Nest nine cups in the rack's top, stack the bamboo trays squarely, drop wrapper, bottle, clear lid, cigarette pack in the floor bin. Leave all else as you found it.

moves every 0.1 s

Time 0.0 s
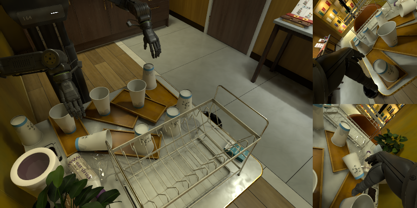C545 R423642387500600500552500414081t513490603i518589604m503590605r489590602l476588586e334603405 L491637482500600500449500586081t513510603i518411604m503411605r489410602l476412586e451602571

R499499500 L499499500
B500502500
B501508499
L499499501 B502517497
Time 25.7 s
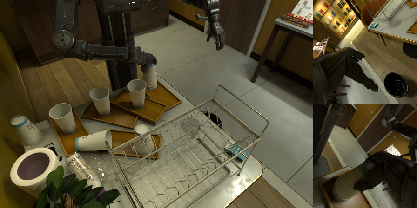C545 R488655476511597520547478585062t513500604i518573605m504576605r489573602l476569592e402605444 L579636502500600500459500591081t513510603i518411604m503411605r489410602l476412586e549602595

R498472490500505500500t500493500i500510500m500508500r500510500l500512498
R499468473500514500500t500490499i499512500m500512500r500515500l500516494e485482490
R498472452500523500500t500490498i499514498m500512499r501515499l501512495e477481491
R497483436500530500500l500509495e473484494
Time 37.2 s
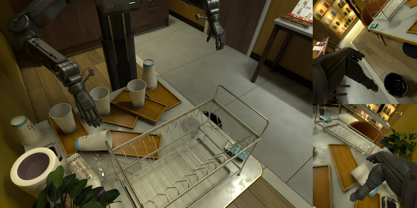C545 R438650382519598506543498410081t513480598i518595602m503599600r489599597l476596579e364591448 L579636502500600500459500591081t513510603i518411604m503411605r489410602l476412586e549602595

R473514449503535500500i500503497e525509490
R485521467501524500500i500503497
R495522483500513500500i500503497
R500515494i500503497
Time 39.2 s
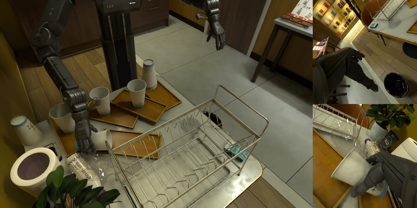C545 R436675368521598503510500400081t513487602i517588605m504592604r489592601l476590584e383603446 L579636502500600500459500591081t513510603i518411604m503411605r489410602l476412586e549602595

hold
hold
hold
hold
hold
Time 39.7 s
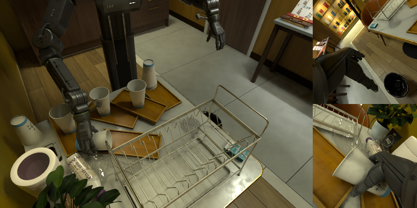C545 R436677368521598502510500400081t513487602i517588605m504592604r489592601l476590584e384604446 L579636502500600500459500591081t513510603i518411604m503411605r489410602l476412586e549602595

hold
hold
R500499500
hold
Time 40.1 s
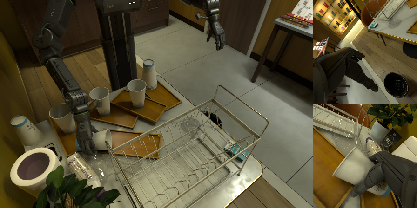C545 R436677368521598502510500400081t513487602i517588605m504592604r489592601l476590584e384604446 L579636502500600500459500591081t513510603i518411604m503411605r489410602l476412586e549602595

hold
hold
hold
hold
Rt500504502i501496501m500496501r500496501l500498502
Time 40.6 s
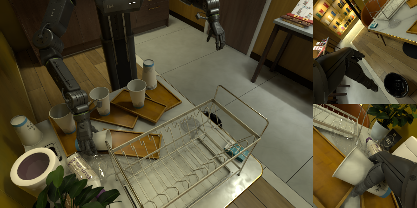C545 R436677368521598502510500400081t513487602i517588605m504592604r489592601l476590584e384604446 L579636502500600500459500591081t513510603i518411604m503411605r489410602l476412586e549602595

Rt500509502i501491501m500491501r500491501l501494504
Rt500512502i500490500m500488501r500488501l501491505
Rt499500500i500503499m500488500r500488500l501491504
Rt500505502i500502500m500502500r500498500l500498501
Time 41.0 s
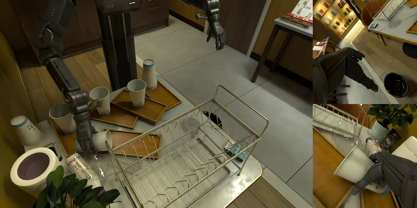C545 R436677368521598502510500400079t513491603i518584605m504581605r489580602l477581589e384604446 L579636502500600500459500591081t513510603i518411604m503411605r489410602l476412586e549602595

Rt500510503i500496502
R499496501t500514503m500503500
R499485501499498500500t500510502i500494502r500499500
R500470501497494501500t500508501i499491501m500497500l500498501
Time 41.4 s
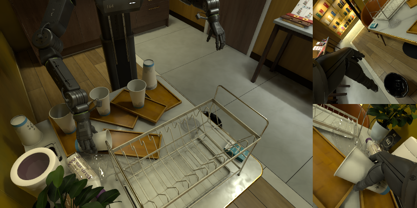C545 R436676368521598502510500401074t512498606i518585606m503584605r489581602l477582589e383603446 L579636502500600500459500591081t513510603i518411604m503411605r489410602l476412586e549602595

R500452502493485504500t501506501i499490502e474476495
R500438502489475506500t501507501r500498500
R500429503486467508500t501508501i500493501m500498500l500499501
R501426505484462509500
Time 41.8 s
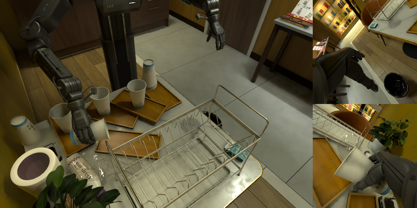C545 R436657368515599496534490406069t513500606i517581606m504581605r489579602l477580590e373594445 L579636502500600500459500591081t513510603i518411604m503411605r489410602l476412586e549602595

R504428511481460509500
R508434518479458508500m500499500r500498500l500499500
R513445530477458507500
R518456541476458506500
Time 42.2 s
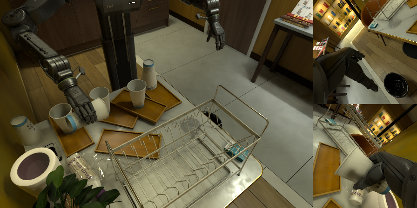C545 R439634372511597478574477437066t513501606i518580606m504580605r489577602l477578590e362583446 L579636502500600500459500591081t513510603i518411604m503411605r489410602l476412586e549602595

R524471553476460505500
R529483562476461504500t500507500i500494500m500499500r500498500
R531493568476463502500
R532499570476464500500r500498500l500500501
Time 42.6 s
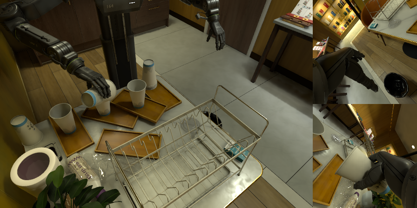C545 R448626391521588457594471485064t513502606i518578606m504579605r489576602l477578590e355580451 L578636502500600500459500591081t513510603i518411604m503411605r489410602l476412586e549602595

R532502571476465499500t500508500i500494500m500498500r500498500l500499501
R533502571476466497500l500498501e496500503
R533502571476467496500i500494500m500498500r500498500e501500499
R533502571476468494500t499509500i500493501m500498500r500497500l500498501e505502496
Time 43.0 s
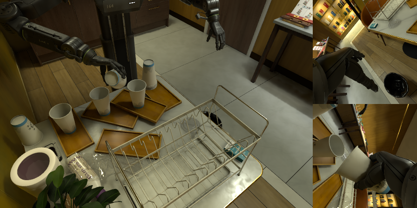C545 R459626414542573446591471531062t513503605i518577606m504577605r489576602l476577591e353580453 L579636502500600500459500591081t513510603i518411604m503411605r489410602l476412586e549602595

R533503571476469493500m500498500e510504493
R533503571476470491500m500498500l501498501
R533503570476471490500i500494500l501499500
R533503570477471489500t500509500r500497500
